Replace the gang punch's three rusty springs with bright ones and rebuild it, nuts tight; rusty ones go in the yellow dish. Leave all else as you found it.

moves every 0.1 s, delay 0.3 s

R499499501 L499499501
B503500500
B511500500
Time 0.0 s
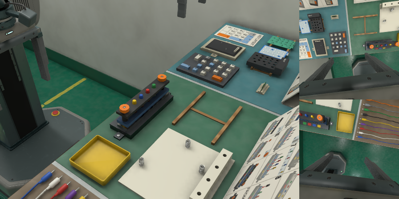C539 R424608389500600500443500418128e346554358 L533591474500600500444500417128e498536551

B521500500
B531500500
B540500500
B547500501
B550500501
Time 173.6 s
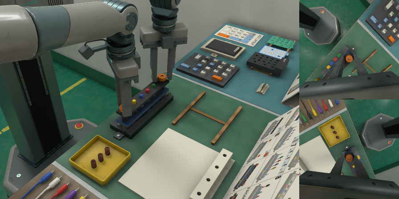C539 R482635404500600500439500579038e423551345 L509635440500600500585500553038e537538515

R499499501500425500500 L500499501500425500500
R500499501500425500500 L499499500500425500500
R499499501500425500500e502512498 L499499500500425500500
R499499501500425500500 L499499501500435499500
R499499500500424500500e500507498 L499499501500453500500
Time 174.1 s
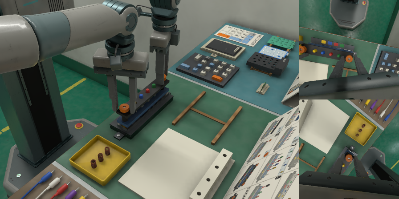C539 R482635404500600500400500497038e423555343 L509635441500600500508500600038e533530513

R499500500500424500500 L499499501500472500500
R500499501500424500500
R500499501500425500500
R500499501500425500500e502510499
R499499501500437500500
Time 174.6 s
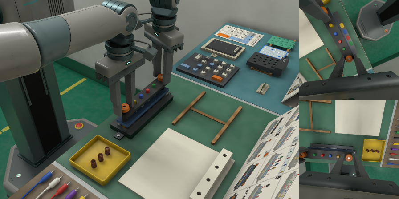C539 R482635403500600500452500412038e423559343 L509635441500600500440500580038e530525512

R499499501500459500500
hold
hold
R499500500500499499462 L500499501500500500462
hold
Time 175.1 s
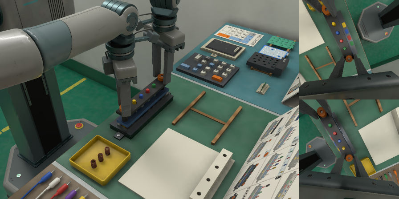C539 R482635404499600500536501407038e424562342 L509635440500600500438500578038e530525512

R499499500500500500500
L499499501
L499499501500512500500
L499499501500534500500e505510501
L499499501500556500500
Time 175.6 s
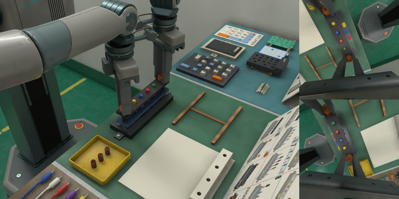C539 R482635404500600500537501407025e424562342 L509635440500600500438500578025e530525512

L499499501500569500500
R499499501500502500500 L499499501500573500500
R499499501500506500500 L499499501500574500500e512521505
R499499501500520500500 L499499501500575500500
R499499501500541500500e500494501 L499499501500576500500
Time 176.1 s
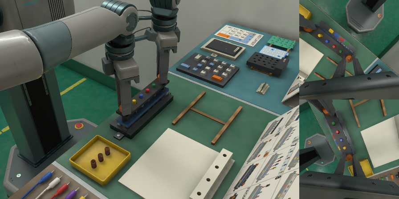C539 R482635404500600501536501407025e424562342 L509635440500600500512500599025e533531513

R499499501499559500500 L499499500500576500500
R499499501499570500500 L499499500500575500500e508518503
R499499501500574500500 L499499500499575500500
R499499500500575500500e500491502 L499499500499575500500
R499499500500575500500 L499499500500576501500
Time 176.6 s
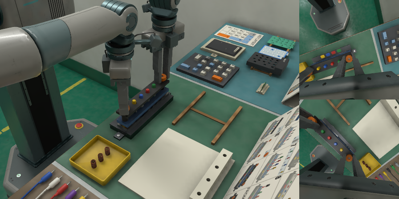C539 R482635404500600501472501404025e423560342 L509635441500600501592500540025e537539515

R499499501500575500500 L499499500500576501500e506516502
R499499501500575501500 L499499500500576501500
R499499501500576501500e502492503 L499499500500575501500
R499499501500576501500 L499499500500575501500
R499499501500576501500e501489504 L499499500500575501500e505514501
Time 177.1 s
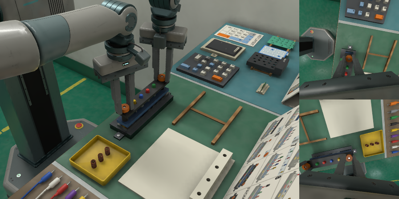C539 R482635404500600500403500475025e423556343 L509635441500600500581500441025e540545516

R499499501500575501500 L498499500500575501500
R499499501500575501500 L498499500500575500500
R499499501500575500500e501490503 L498499501500576500500e503513500
R499499501500576500500 L498499501500576500500
R499499501500576500500e501489504 L498499501500576500500
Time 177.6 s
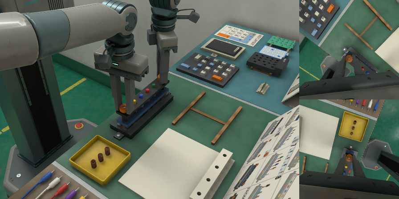C539 R482635404500600500423500563025e423552344 L509635440500600500500500400025e541550517

R499499500500576500500 L498499501500575500500
R499499500500575500500e500488504 L499499501500575500500e502511499
R499499500500575500500 L499499501500575500500
R499499500500575500500 L499499501500566500500
R499499500500576500500e500487505 L499499501500547500500
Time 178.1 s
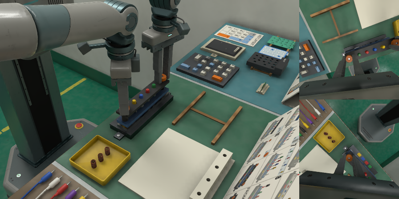C539 R482635404500600500526500597025e423547346 L509635440500600500409500459025e543555518

R499499500500576500500 L499499501500528500500
R499499500500576500500
R499499501500575500500e501485507
R499499500500575500500
R499499501500563500500
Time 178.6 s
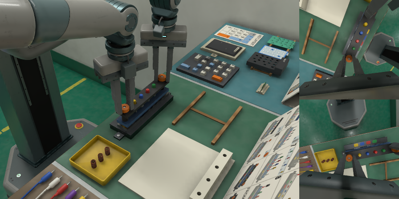C539 R482635404500600501597500526025e423542348 L509635440500600500401500511025e543558518

R499499500500541500500
hold
hold
hold
hold
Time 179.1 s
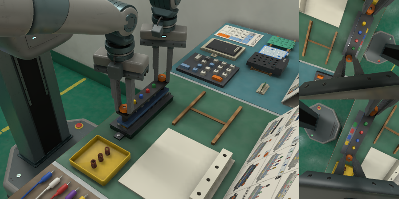C539 R482635404500600501592500461025e423537350 L509635440499600500401499511025e543558518

R499499500500500500513 L499499501500500499513
hold
R499499501
L499499500500500500500
L499499500500496500500
